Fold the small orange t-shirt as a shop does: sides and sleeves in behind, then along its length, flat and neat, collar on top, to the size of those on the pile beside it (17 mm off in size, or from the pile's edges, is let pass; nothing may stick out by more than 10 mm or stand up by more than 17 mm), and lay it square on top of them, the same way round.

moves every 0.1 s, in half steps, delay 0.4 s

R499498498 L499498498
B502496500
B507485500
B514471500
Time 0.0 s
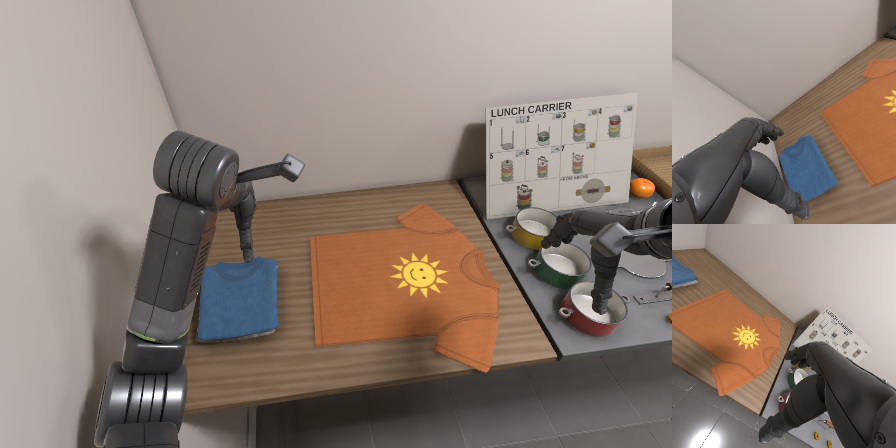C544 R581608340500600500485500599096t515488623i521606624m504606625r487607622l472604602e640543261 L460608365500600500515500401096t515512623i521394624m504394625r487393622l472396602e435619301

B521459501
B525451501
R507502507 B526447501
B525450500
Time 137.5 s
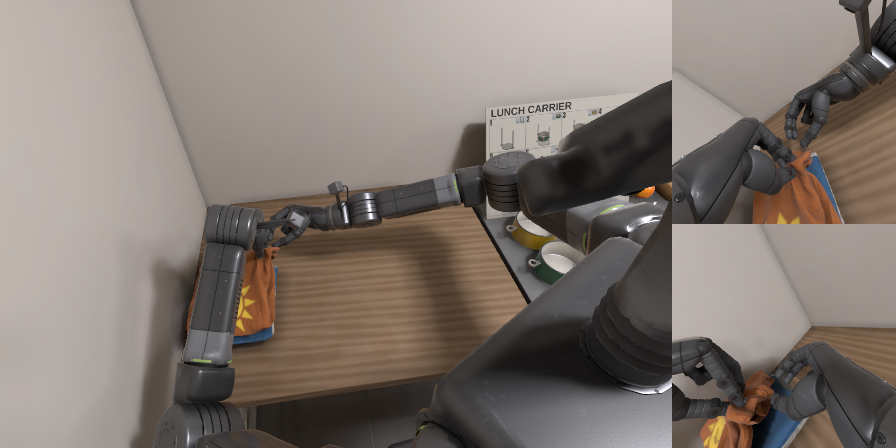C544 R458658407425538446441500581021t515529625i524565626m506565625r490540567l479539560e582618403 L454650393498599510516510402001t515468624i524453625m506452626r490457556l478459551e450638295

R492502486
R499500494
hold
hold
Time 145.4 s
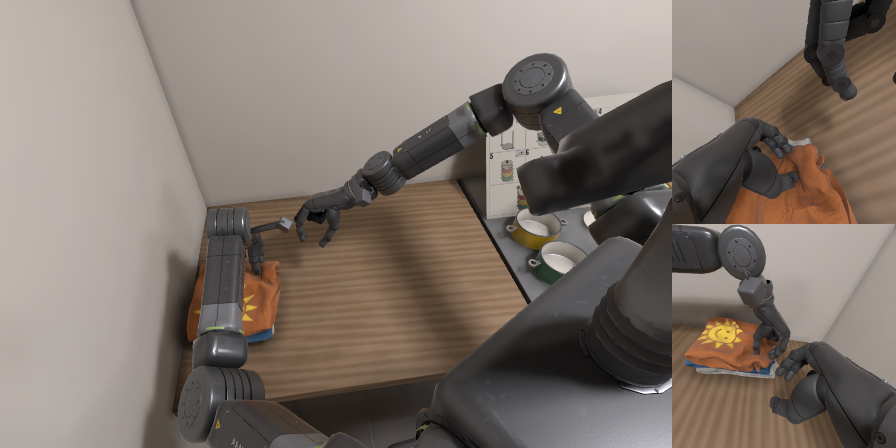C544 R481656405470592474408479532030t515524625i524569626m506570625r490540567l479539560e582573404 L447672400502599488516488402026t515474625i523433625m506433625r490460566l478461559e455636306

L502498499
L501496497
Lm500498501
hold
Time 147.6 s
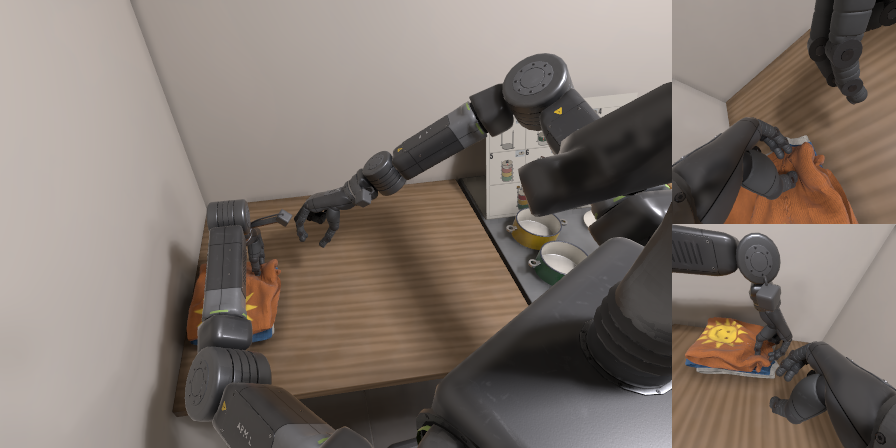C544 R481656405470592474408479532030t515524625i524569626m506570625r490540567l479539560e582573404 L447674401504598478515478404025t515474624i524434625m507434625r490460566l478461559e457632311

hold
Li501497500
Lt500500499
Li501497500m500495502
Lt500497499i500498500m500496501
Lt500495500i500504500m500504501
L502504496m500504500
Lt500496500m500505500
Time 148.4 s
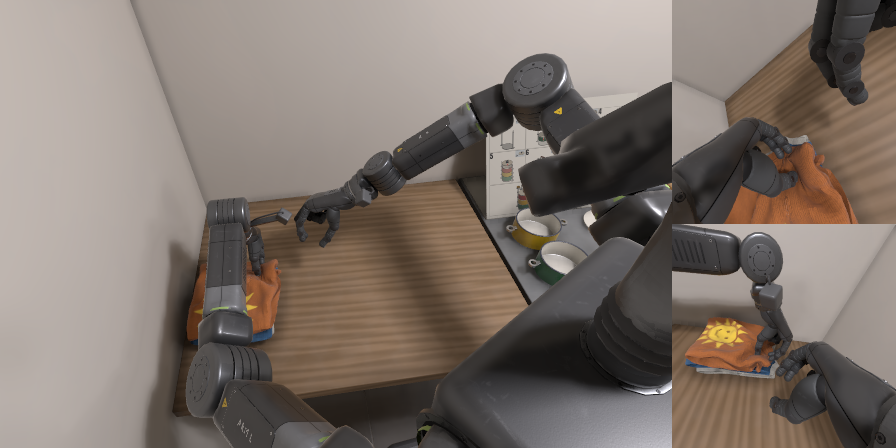C544 R481656405470592474408479532030t515524625i524569626m506570625r490540567l479539560e582573404 L447674401504597477515476404025t515473625i524433625m506433625r490460566l478461559e458631312

Lt500495500i500505500m500505500
L501504494t500495500
Lt500495500i500505500m500504500
Lt500494500i500505500m500505500
Lt500494499i500505500
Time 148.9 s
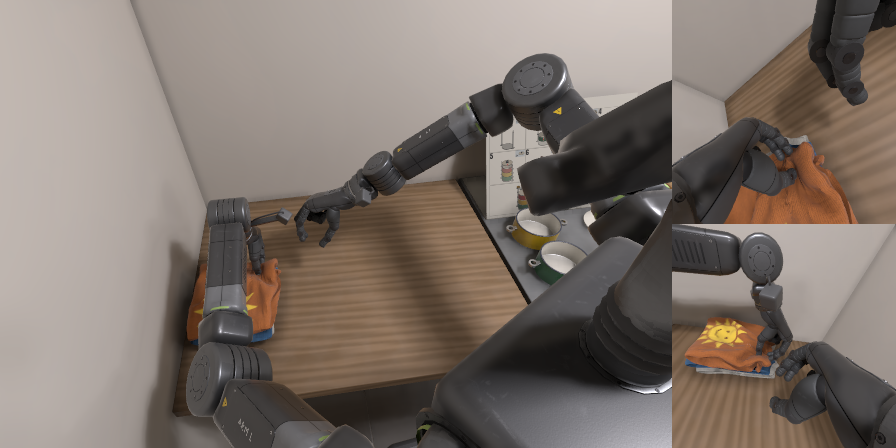C544 R481656406470592474408479532030t515524625i524569626m506570625r490540567l479539560e582573404 L447674401504597477515476404017t515469625i524437625m506437625r490460566l478461559e458631312

L500504496t500493499i500505500m500505500
Lt500493499i500506500m500505500
Li500506500m500506500
Lt500498499i499507499m500506499
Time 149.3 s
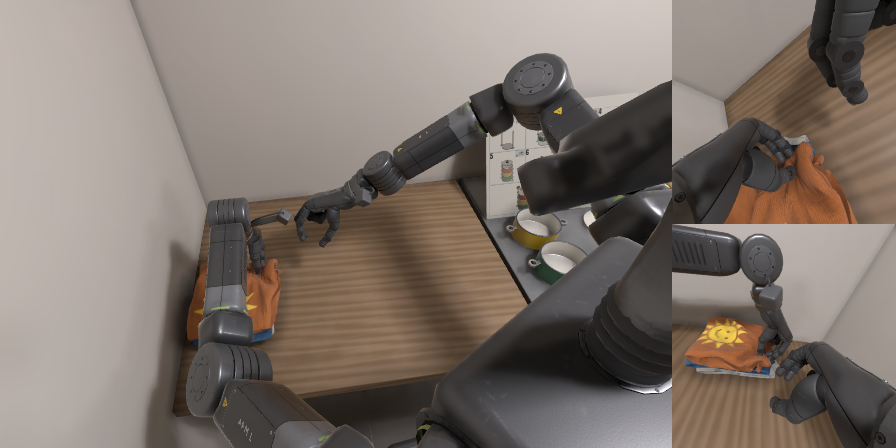C544 R482656405470592474408479532030t515524625i524569626m506570625r490540567l479539560e582573404 L447674401504597476515476404010t515466625i524441625m506441625r490460566l478461559e458631312

L501506494t500496499i499505499m500502499
Lt502477492i496511496m499510495r500500498l501500499
Lt505461482i494517492m498516490r500500497l501500497
Lt507453472i493522488m497521486
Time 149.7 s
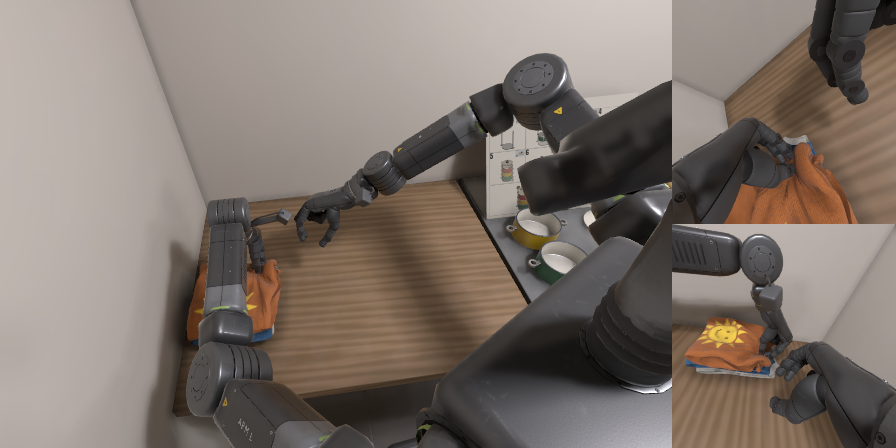C544 R482656406470592474408479532030t515524625i524569626m506570625r490540567l479539560e582573404 L447674401504597477515476404001t515462625i525446626m507445626r490460566l478461559e458631312

Lr500500497l501500497
Lt508454473i491520490m498522487r500500497l501499497
Li492521489
Lr500500497l500500498
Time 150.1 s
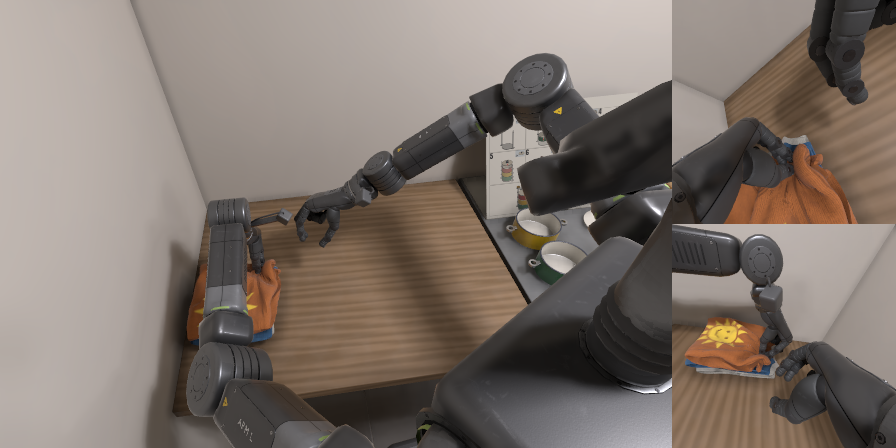C544 R481656405470592474408479532030t515524625i524569626m506570625r490540567l479539560e582573404 L447674401504597476515476404000t514462625i524449626m507447625r490460564l479461558e458631312

Lt509454472l500500498
Lr500499497l500500498
Li492522488l500499498
hold
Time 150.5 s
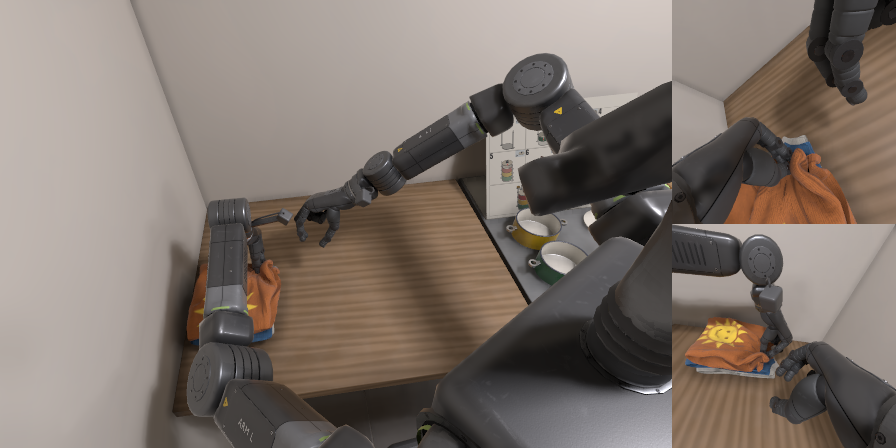C544 R482656405470592474408479532030t515524625i524569626m506570625r490540567l479539560e582573404 L447674401504597476515476404000t513461625i524451625m506448625r490460561l479460555e458631312

Lr499499498l500499499
Ll500499499
Li492521489r500499499
Lr500498499
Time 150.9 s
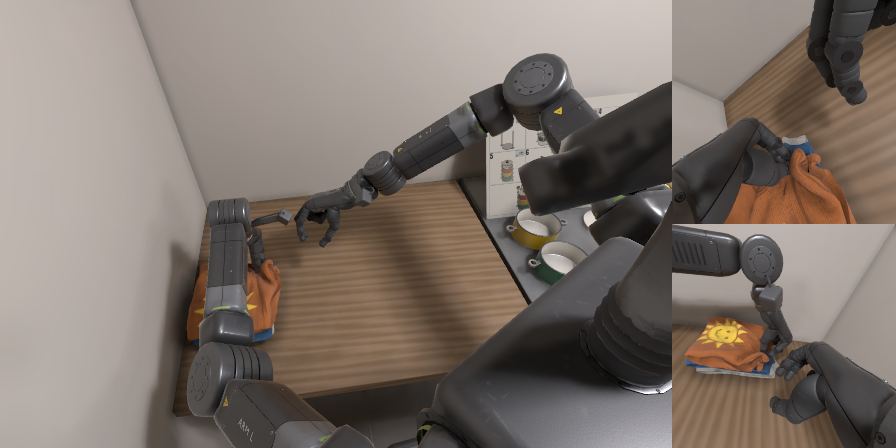C544 R482656405470592474408479532030t515524625i524569626m506570625r490540567l479539560e582573404 L447674401504597476515476404000t513460625i524451625m506448625r490460558l479460553e458631312

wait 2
L499500494503500501500
L498494489506500501500
L499486487508500502500
L499478487510500501500
L500472486510500501500
L500470486513500502500
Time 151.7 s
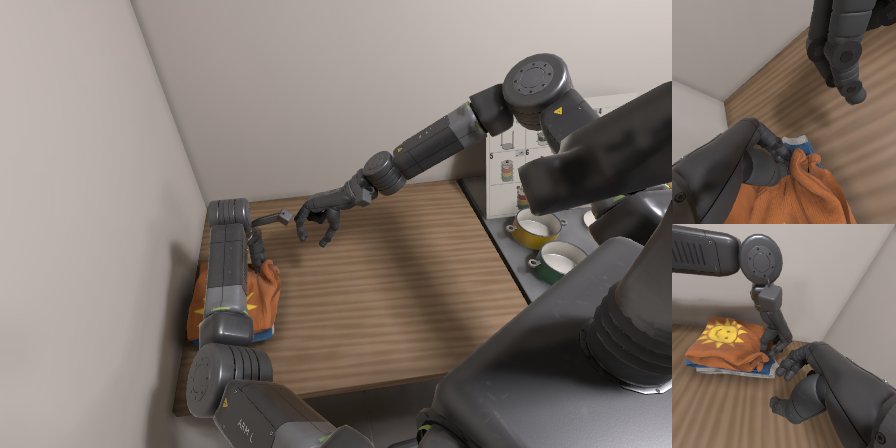C544 R482656405470592474408479532030t515524625i524569626m506570625r490540567l479539560e582573404 L447674401504597477515477404000t513460625i525451625m506448625r490457556l478459551e458632312

L500470486513500502500
L502472487511500503500
L501476490508500502500
L502482492507500500500
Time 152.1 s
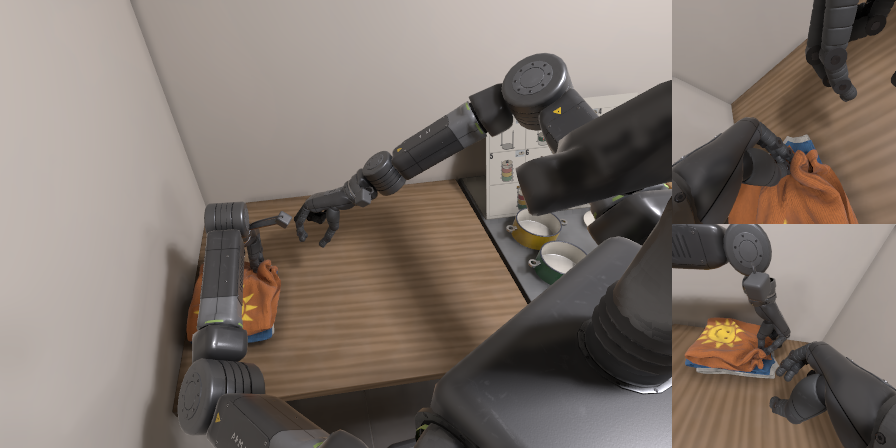C544 R481656405470592474408479532030t515524625i524569626m506570625r490540567l479539560e582573404 L447670399503599483515483403000t513460625i525451625m506448625r490457556l478459551e456634308

hold
hold
hold
hold
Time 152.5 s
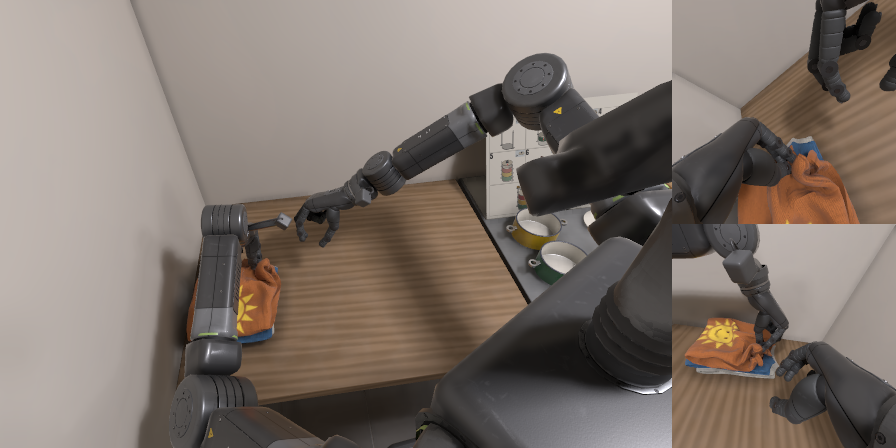C544 R481656405470592474408479532030t515524625i524569626m506570625r490540567l479539560e582573404 L447666397501600490516490402000t513460625i525451625m506448625r490457556l478459551e453636303

L502496499
hold
L501494497
L500490493504500502500
L500482488508500502500
L499478484511500503500
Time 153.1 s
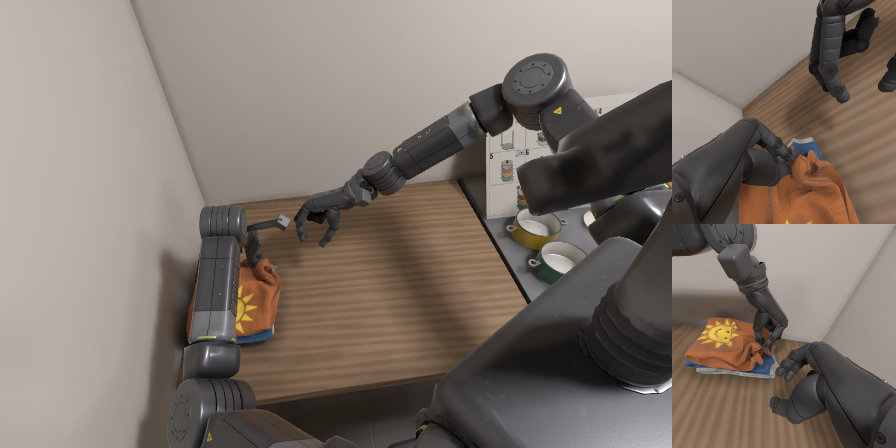C544 R481656405470592474408479532030t515524625i524569626m506570625r490540567l479539560e582573404 L447665397501600491516491402000t513460625i525451625m506448625r490457556l478459551e453636302

L498472482513500502500
L500470481515500502500
L502470480515500502500
L502470480515500502500
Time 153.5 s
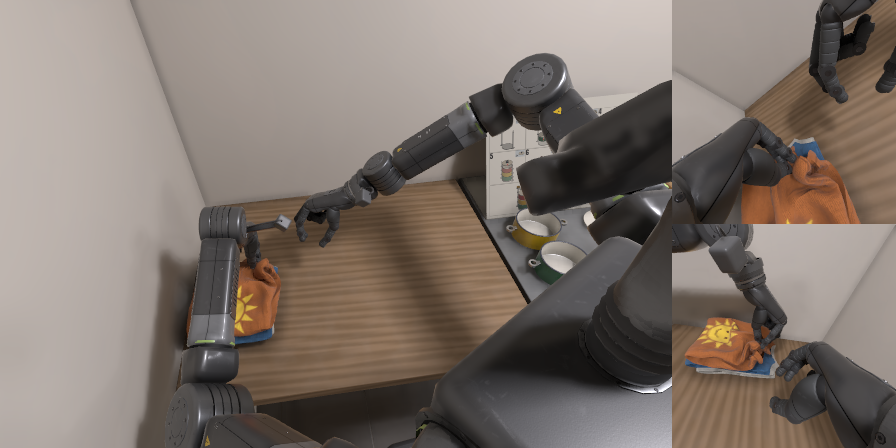C544 R481656405470592474408479532030t515524625i524569626m506570625r490540567l479539560e582573404 L447663396501600495516494401000t513460625i525451625m506448625r490457556l478459551e452637301

L501474483513502502500
L500478486510500501500
L501484490
hold
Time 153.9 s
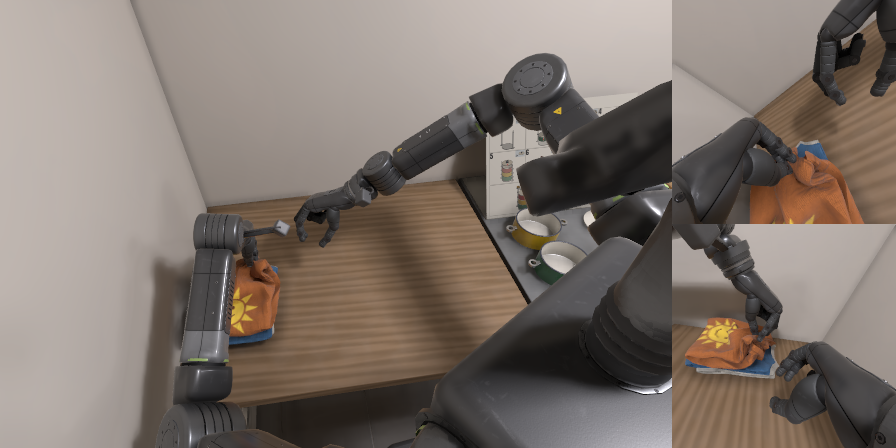C544 R481656405470592474408479532030t515524625i524569626m506570625r490540567l479539560e582573404 L447659393499600503516503401000t513460625i525451625m506448625r490457556l478459551e450639295

hold
hold
hold
hold
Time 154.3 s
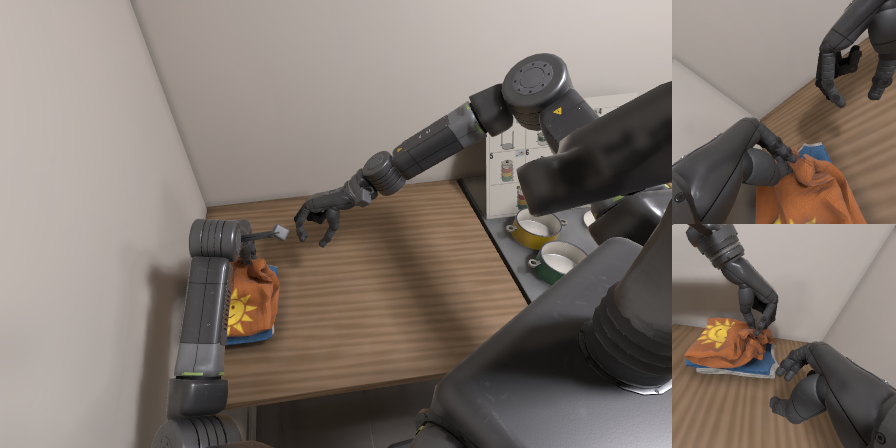C544 R481656405470592474408479532030t515524625i524569626m506570625r490540567l479539560e582573404 L447654391498599510516510402000t512460625i525451625m506448625r490457556l478459551e449640291

hold
L503498501
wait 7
R502498496496504500500i500501500m500501500
R502498496490508504500t500498500i500503500m500502500
R503500493486512504500m500502500
R503500493484514505500
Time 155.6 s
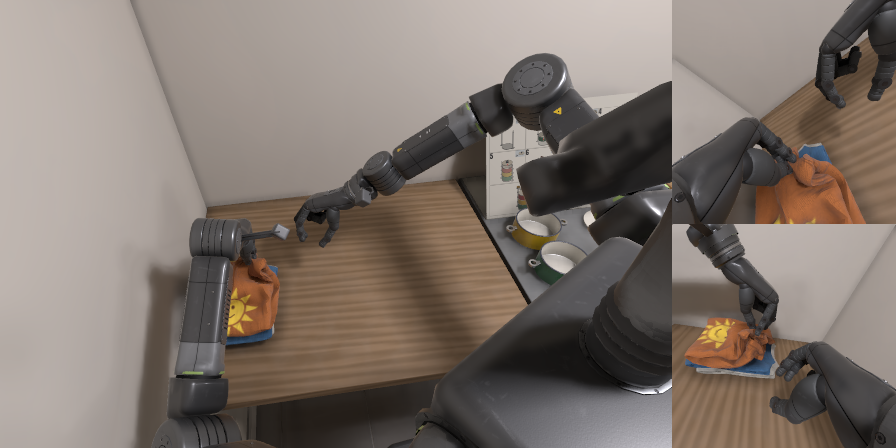C544 R481656405470592474408479532030t515524625i524569626m506570625r490540567l479539560e582573404 L447655391498600510516510402000t512460625i525451625m506448625r490457556l478459551e449640291

R502498492481516507500
R502500492479520508500
R500502488477520509500
R500502488475522509500
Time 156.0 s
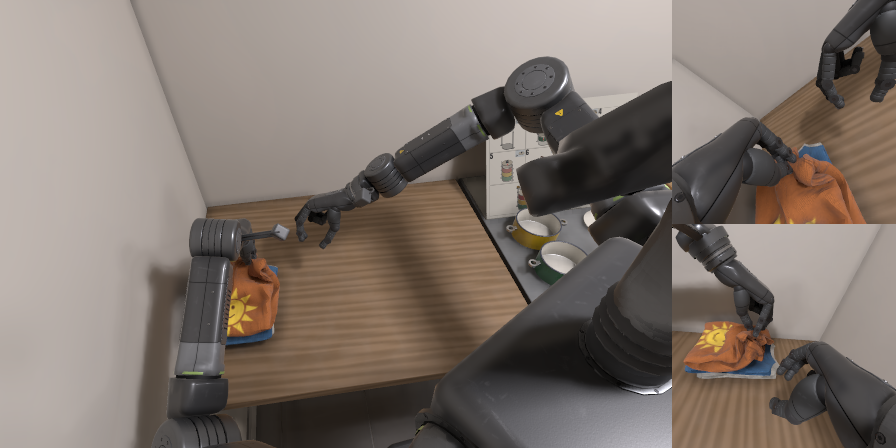C544 R481656405467589470410480538034t515523625i524572626m506571625r490540567l479539560e584575405 L447655391498600510516510402000t512460625i525451625m506448625r490457556l478459551e449640291

R497504488475522509500
R497504488474524511500
R494504487475526513500
R494504487475528513500
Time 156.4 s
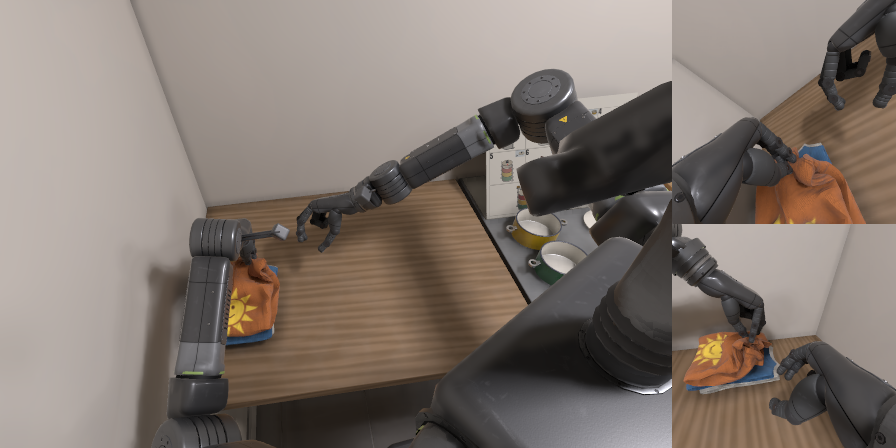C544 R481656403458583462416482552034t515522625i524572626m506572625r490540567l479539560e588581407 L447655391498600510516510402000t512460625i525451625m506448625r490457556l478459551e449640291

R492504486477528512500
R492506486478526514500
R490506487481526514500
R488506488482528513500
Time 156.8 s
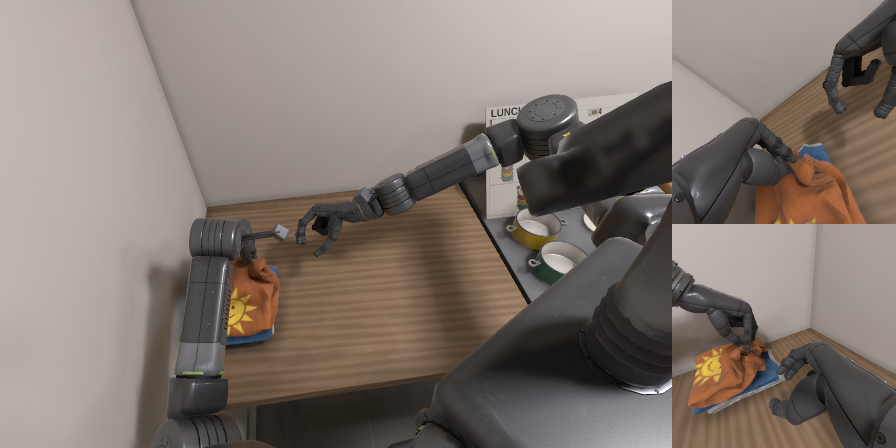C544 R480657401446573457427486567035t515522625i524572626m506572625r490540567l479539560e594593408 L447655391498600510516510402000t512460625i525451625m506448625r490457556l478459551e449640291

R485506488483528515500
R483508487484530517500e498586471
R481508488487532517500
R479508489487532517500
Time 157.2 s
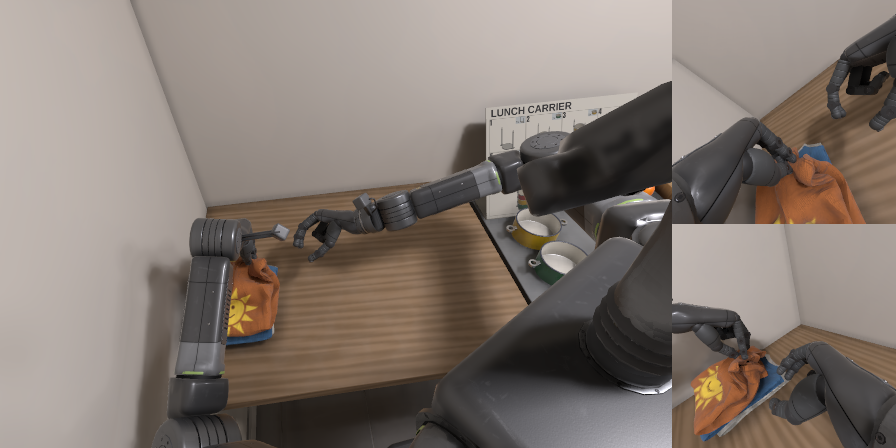C544 R477658399433562458441492581035t515522625i524572626m506572625r490540567l479539560e599610407 L447655391498600510516510402000t512460625i525451625m506448625r490457556l478459551e449640291

R477510489489530516500
R475510490489528516500
R472508489491524512500
R472510489493518511500
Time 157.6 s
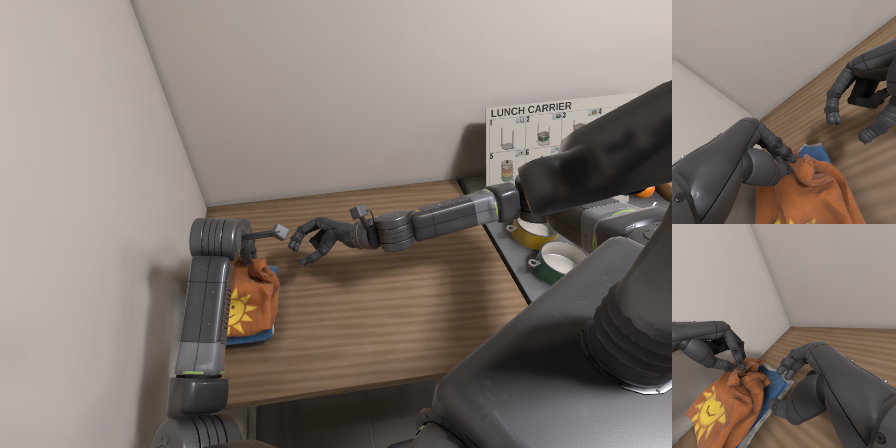C544 R473659397420550467459495591035t515522625i524572626m506572625r490540567l479539560e599626401 L447654391498600510516510402000t512460625i525451625m506448625r490457556l478459551e449640291

R470508490495512508500
R469510491499508506500
R467508492499504503500e464510487
R467510492
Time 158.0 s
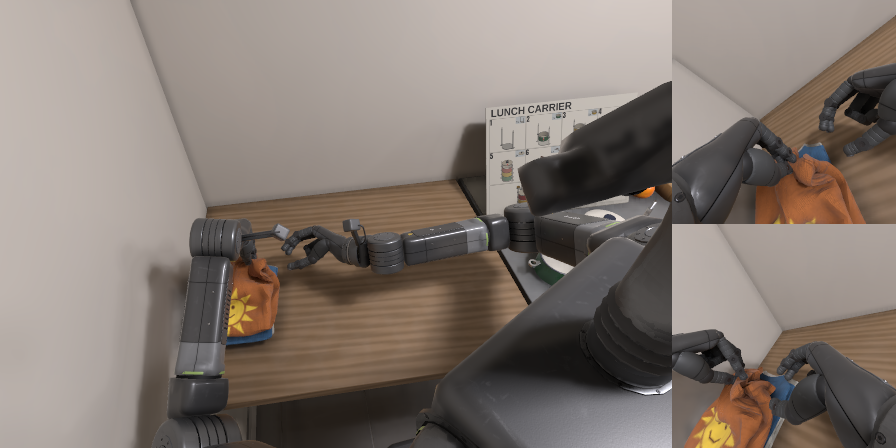C544 R468661396411541478476499597035t515522625i524572626m506572625r490540567l479539560e595640393 L447655391498600510516510402000t512460625i525451625m506448625r490457556l478459551e449640291

R467508492
R469508491
R471508492
R475506494
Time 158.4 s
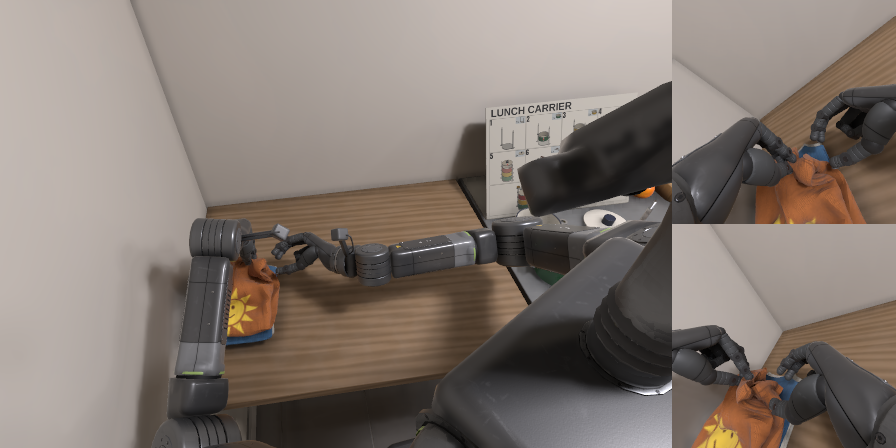C544 R462663394409537482481500598035t515522625i524572626m506572625r490540567l479539560e589645389 L447655391498600510516510402000t512460625i525451625m506448625r490457556l478459551e449640291

R486504497
hold
R502498499
hold
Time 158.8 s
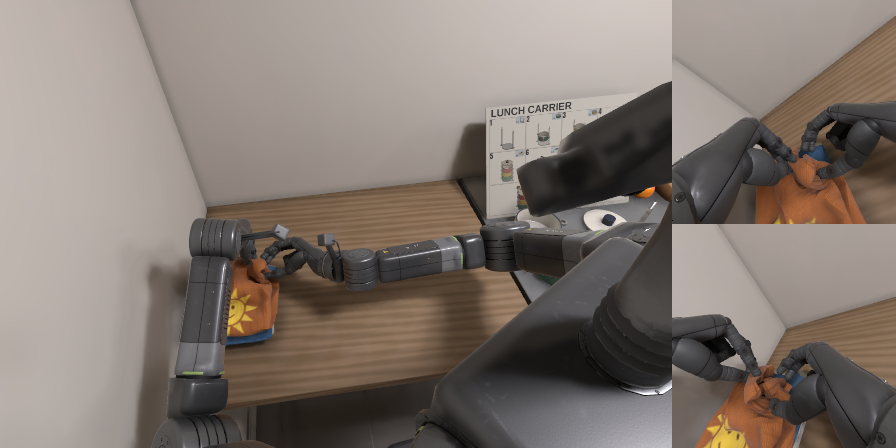C544 R456665393409537482481500598035t515522625i524572626m506572625r490540567l479539560e582646386 L447655391498600510516510402000t512460625i525451625m506448625r490457556l478459551e449640291

hold
R498496497t500507500i500494500m500495500
R495496496
R495498496i500494500m500495500
R498498497t500506500i500494500m500495500
Ri500494500m500495500
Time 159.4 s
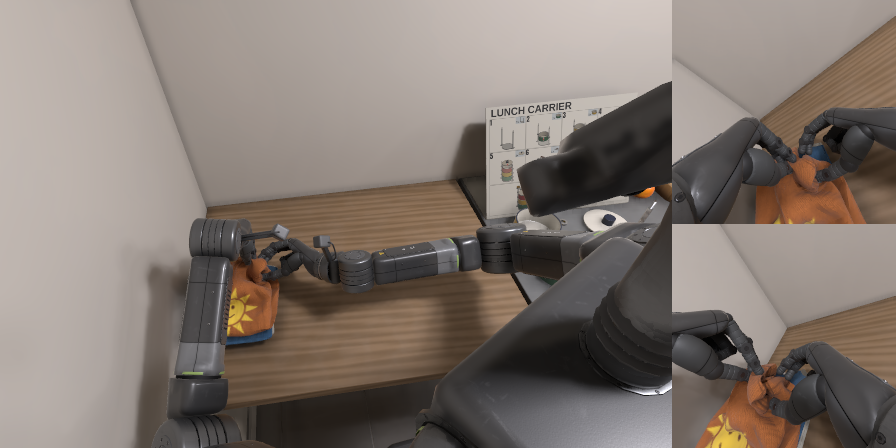C544 R454666393409537482481500598034t515522625i524572626m506572625r490540567l479539560e580647385 L447655391498600510516510402000t512460625i525451625m506448625r490457556l478459551e449640291

Rt500505500i500494500m500495500
R502498499t500506500i500494500m500494500
Rt500506500i500494500m500494500
Rt500506500i500493500m500494500
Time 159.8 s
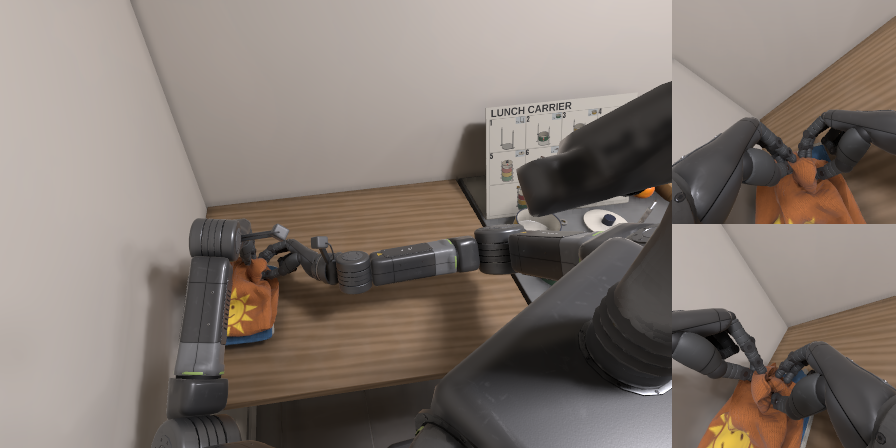C544 R453665392409537482481500598019t515530625i524564626m506565626r490540567l479539560e579647385 L447655391498600510516510402000t512460625i525451625m506448625r490457556l478459551e449640291

Rt500506499i500493499m500494499
Rt500507500i499493499m500494500
Rt500508499i499493498m500494499
Rt500503499i499493498m500494499
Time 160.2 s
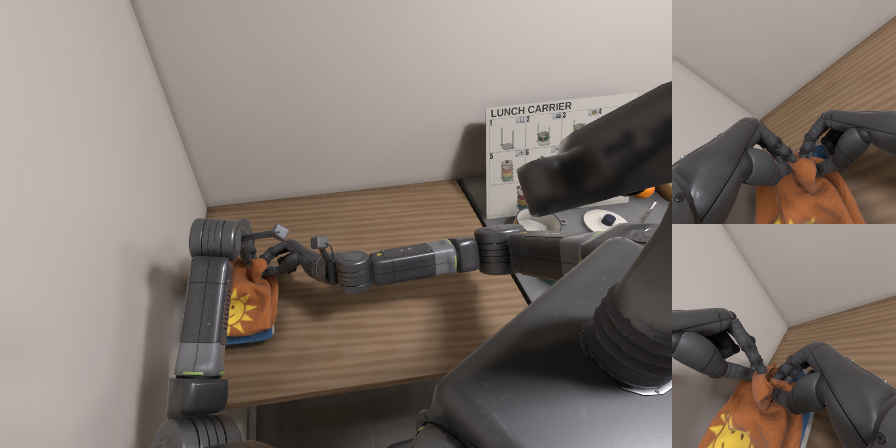C544 R453665392409537482481500598006t515537625i524557626m506558626r490540567l479539560e579647385 L447655391498600510516510402000t512460625i525451625m506448625r490457556l478459551e449640291

Ri499495498m500492498
Rt502521492i497490496m499490495r500500498l500500498
Rt504538482i494484493m498484490r500500497
Rt507550471i492478489m497479485l501500497
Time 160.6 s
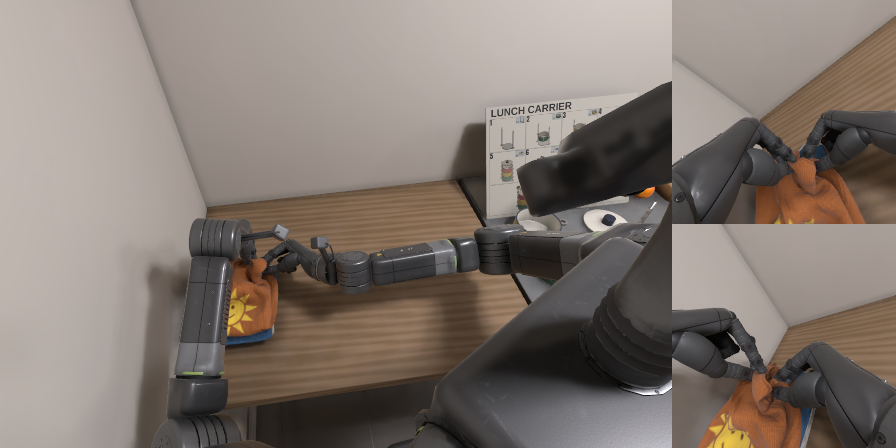C544 R453666392409537482481500598001t515538626i525553626m506554627r490540567l479539560e579647385 L447655391498600510516510402000t512460625i525451625m506448625r490457556l478459551e449640291

Rr500500497
Ri491480489r500500497l501501497
Ri492478488r500500497
Rr500500497l500500498
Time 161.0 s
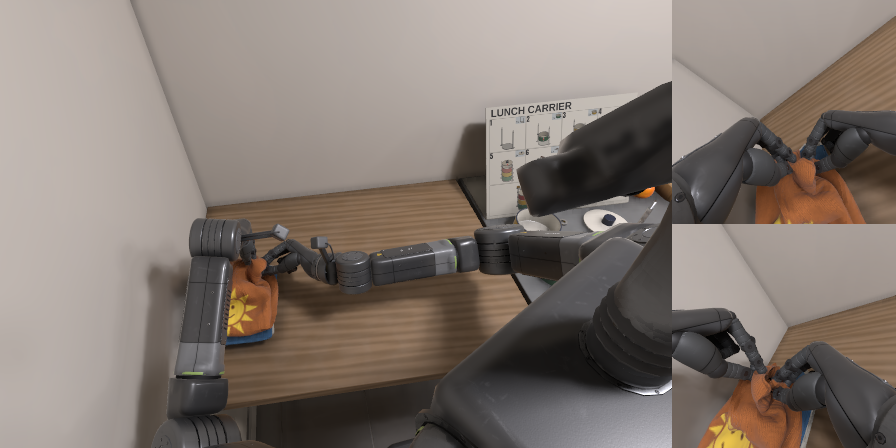C544 R453666392409537482481500598000t515537626i527550626m507552626r490540564l478539558e579647385 L447655391498600510516510402000t512460625i525451625m506448625r490457556l478459551e449640291

Rm497477485r500500497l500500498
Ri493477488l500500498
R506498501r500501497l500501498
R511498503l500501498
R514500503e510496508
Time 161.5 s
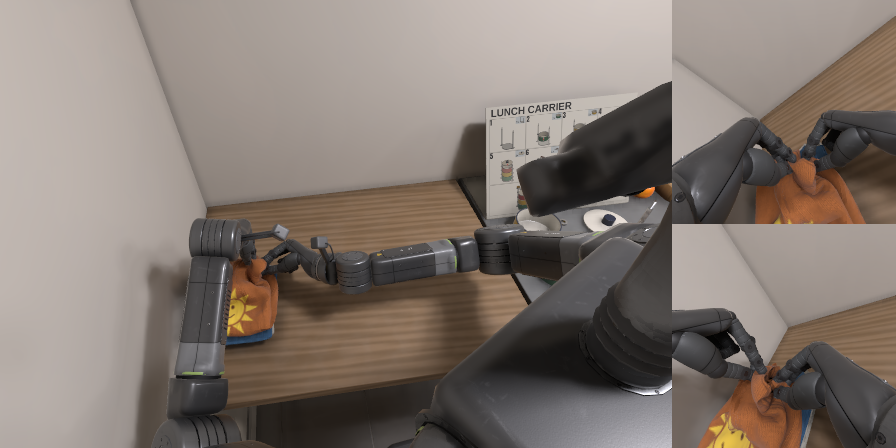C544 R453666392409537482481500598000t514539625i524551626m507553627r490540561l479540555e579647385 L447655391498600510516510402000t512460625i525451625m506448625r490457556l478459551e449640291

R514500503r499501499l500501499
R514498503l500501499
R514498503r499501499
R514500503r500502499
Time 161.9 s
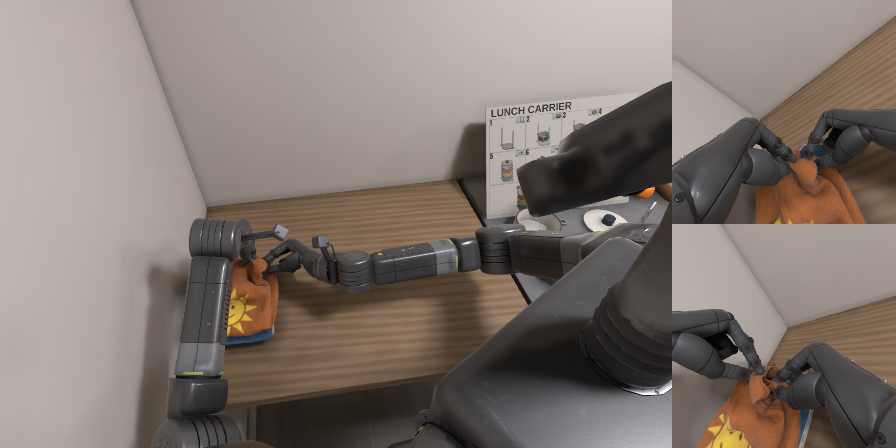C544 R454666393409537482481500598000t515538626i524551626m507553627r491541557l479541552e580647385 L447655391498600510516510402000t512460625i525451625m506448625r490457556l478459551e449640291

R514500503
R514500503
R514498503
R514498503
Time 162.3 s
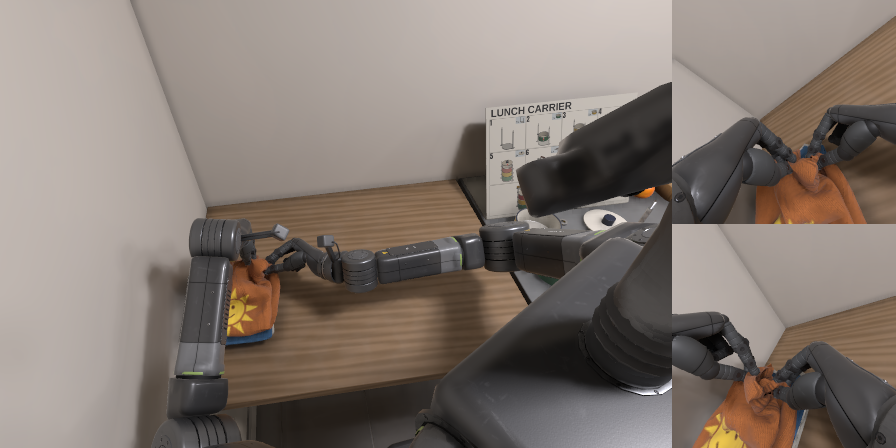C544 R456666394409537482481500598000t515538626i524551626m507553627r490542556l478542551e582646386 L447655391498600510516510402000t512460625i525451625m506448625r490457556l478459551e449640291

R514498503
R514500503
R514500503
R515500505
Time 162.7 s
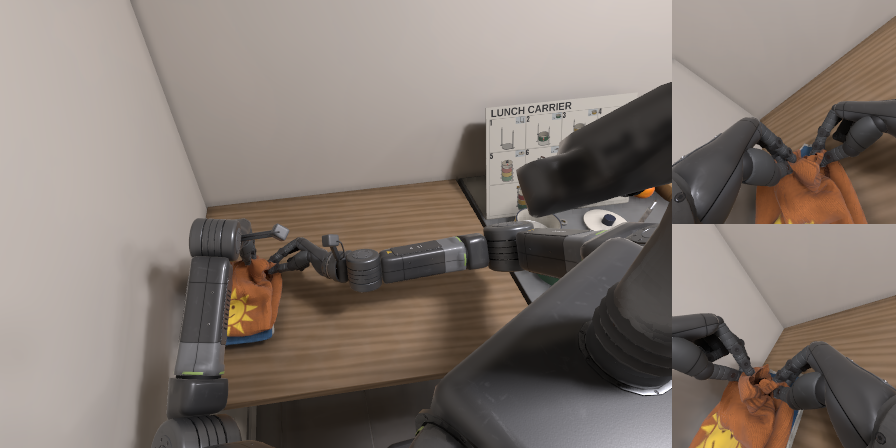C544 R459666394409537482481500598000t515538626i524551626m507553627r490543556l478542551e584647387 L447655391498600510516510402000t512460625i525451625m506448625r490457556l478459551e449640291

R515498505
R514498503
R514500503
R515500502
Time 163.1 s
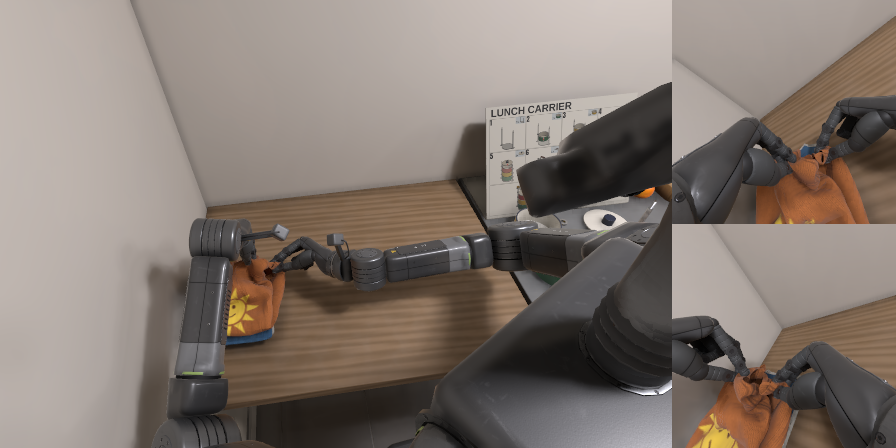C544 R461667395409537482481500598000t515538626i524551626m507553627r490543556l478542551e587647387 L447655391498600510516510402000t512460625i525451625m506448625r490457556l478459551e449640291

R515500502e510494505
R514498503
R512498504
R514500503
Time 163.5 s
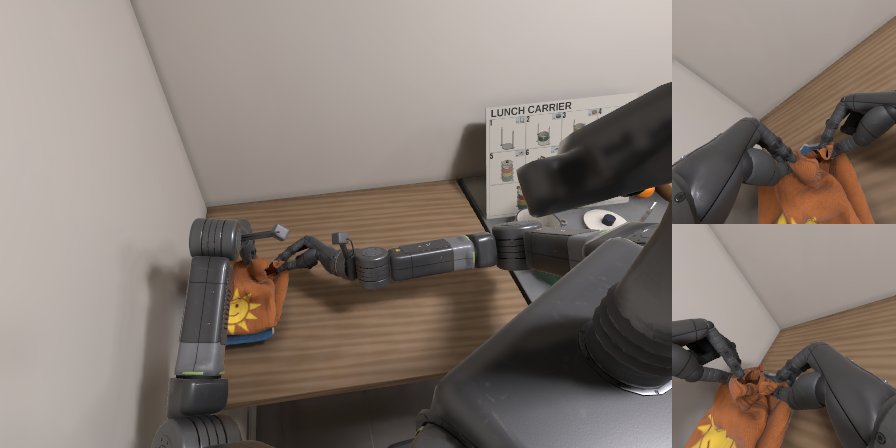C544 R463667396409537482481500598000t515538626i524551626m507553627r490543556l478542551e589647387 L447655391498600510516510402000t512460625i525451625m506448625r490457556l478459551e449640291

R514500503
R514500503
hold
hold
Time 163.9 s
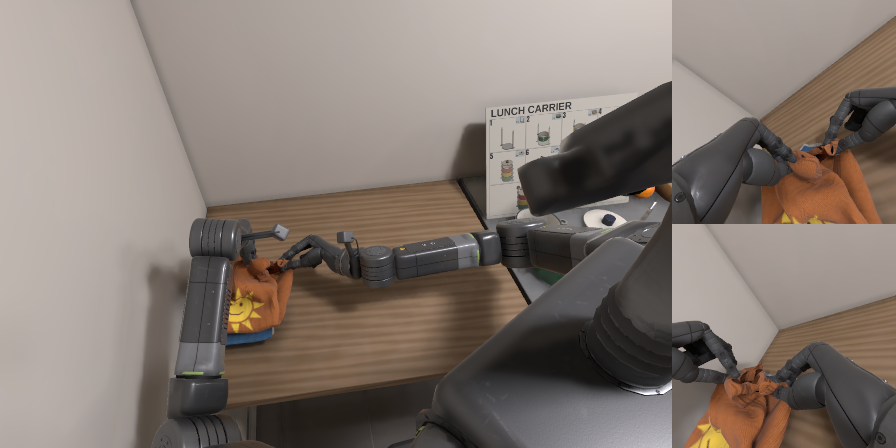C544 R465667397409537482481500598000t515538626i524551626m507553627r490543556l478542551e591646388 L447655391498600510516510402000t512460625i525451625m506448625r490457556l478459551e449640291

hold
hold
hold
R502494499 L501494497
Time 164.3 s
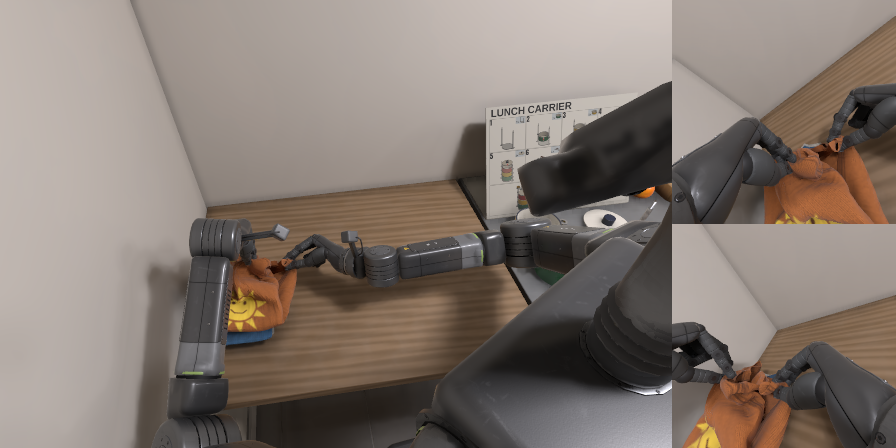C544 R467668398409537482481500598000t515538626i524551626m507553627r490543556l478542551e593646388 L447655391498600510516510402000t512460625i525451625m506448625r490457556l478459551e449640291

R508482502502500499500 L501486494503500501500
R515468505504498495500 L504474491506498501500
R519460507506496494500 L504468488508498502500
R519458507506496494500 L506466487508498502500
R517458508505496497500e513462529 L504466488507498500500
R517458508505496497500e513460529 L505466490507496500500
R517458508504494495500e514460527 L504466488506496501500
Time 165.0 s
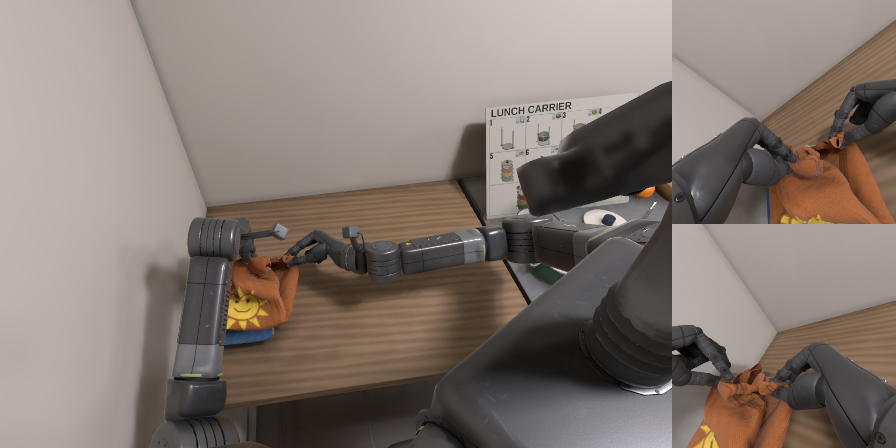C544 R469664398410539482480499598000t515538626i524551626m507553627r490543556l478542551e594645390 L447652390498599512516512402000t512460625i525451625m506448625r490457556l478459551e449640290

R519456507506494494500e515462521 L505466490507498503500
R519456507506496494500e515462521 L504464488508498502500
R518458506506496494500e514462519 L504466488507498500500
R517458508504496495500e514462519 L504466488507496500500
